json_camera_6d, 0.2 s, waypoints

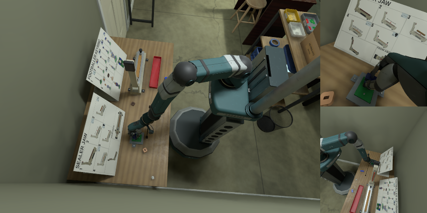R -165 188 1121, -10 72 69, -99 -10 -4, 11, tips 15 28 125, 15 63 126, 6 44 65. Base. Camera 1987, 7 -40 -91
{"arm": {"position": [-0.165, 0.188, 1.121], "rotation": [-0.046, 0.686, -0.726, -0.994, -0.103, -0.035], "gripper": 0.011, "thumb": [0.015, 0.028, 0.125], "index": [0.015, 0.063, 0.126], "middle": [0.006, 0.044, 0.065]}, "base": [0.000, 0.000, 0.000]}

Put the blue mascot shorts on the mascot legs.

{"arm": {"position": [-0.166, 0.188, 1.121], "rotation": [-0.046, 0.686, -0.726, -0.994, -0.104, -0.035], "gripper": 0.023, "thumb": [0.015, 0.021, 0.124], "index": [0.015, 0.073, 0.125], "middle": [0.006, 0.044, 0.069]}, "base": [0.000, 0.000, 0.000]}
